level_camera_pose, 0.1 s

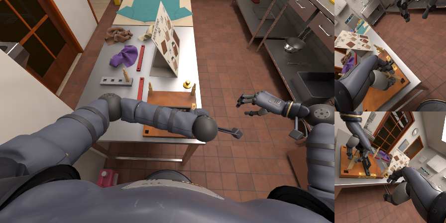R 332 502 305, -31 91 28, -68 -42 61, 34, tips 15 22 125, 24 71 126, 6 72 125, -10 40 66, -21 39 60. L 142 554 247, -1 100 -1, -21 -1 -98, 11, tips 14 -34 124, 23 -59 125, 6 -62 125, -10 -43 56, -22 -42 51. Base. Head 5 60. Camera 675, 0 87 50, 100 0 0
R583626326469591528432458561034t500500500i500500500m500500500r500500500l500500500 L535639312499600499479499402011t500500500i500500500m500500500r500500500l500500500 B500500500 E500500

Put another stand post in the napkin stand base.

Ri500501500r500500499 L536640311500600499479499402000t498493498m500508497r500501500
